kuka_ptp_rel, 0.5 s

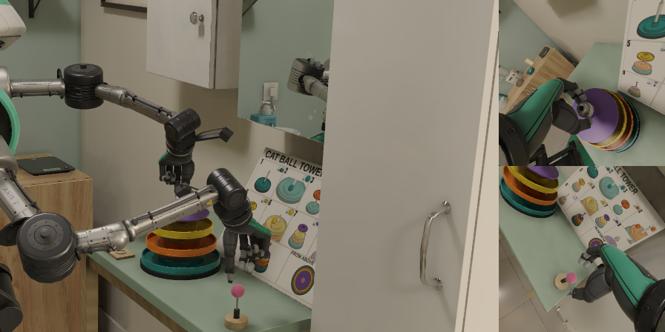R joints 34 48 -10 88 72 -78 -35, 547 -347 120, -1 0 -100, 74 67 -1, 53, tips 15 13 124, 24 81 125, 6 81 125, -10 40 66, -21 39 60. L joints 101 0 -101 67 75 -111 142, 539 8 173, 1 0 -100, -19 -98 0, 38, tips 15 -20 124, 24 -73 125, 6 -73 125, -10 -40 64, -21 -39 59. Torso joints 239. Base. Camera -14 -1717 696, 37 90 -24, 93 -37 5

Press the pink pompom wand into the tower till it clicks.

R: PTP_REL {A1 0.00, A2 -0.01, A3 0.04, A4 -0.16, A5 0.07, A6 0.02, A7 -0.15}
R: GRIP(52.8)
L: PTP_REL {A1 -0.10, A2 -0.29, A3 -0.01, A4 -0.47, A5 -0.11, A6 -0.08, A7 0.08}
L: GRIP(33.4)
L: SET_thumb({thumb_x -0.2, thumb_y -3.3, thumb_z 0.0})
L: SET_index({index_x 0.0, index_y 2.1, index_z 0.0})
L: SET_middle({middle_x 0.0, middle_y 3.1, middle_z 0.0})
L: SET_ring({ring_x 0.0, ring_y 0.0, ring_z 1.0})
